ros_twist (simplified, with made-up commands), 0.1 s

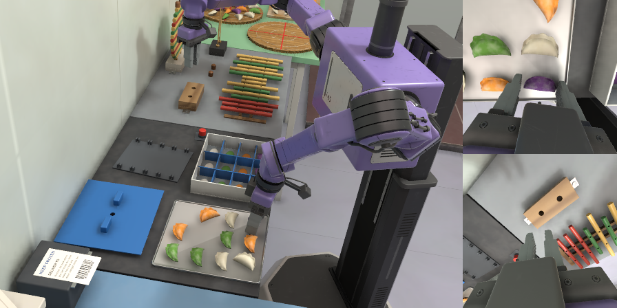R 440 -440 162, 0 0 -100, -77 -64 0, 18. L 370 169 22, 12 -7 -99, -53 -85 0, 59. Base. Camera 726 1117 926, -23 -79 -57, -97 22 9

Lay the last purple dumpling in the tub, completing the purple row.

right_twist: {linear: {x: 0.000, y: 0.000, z: 0.000}, angular: {x: 0.00, y: 0.00, z: 0.00}}
right_gripper: {position: 0.018}
left_twist: {linear: {x: 0.002, y: 0.002, z: -0.006}, angular: {x: 0.00, y: 0.04, z: -0.02}}
left_gripper: {position: 0.059}
cmd_vel: {linear: {x: 0.000, y: 0.000}, angular: {z: 0.00}}
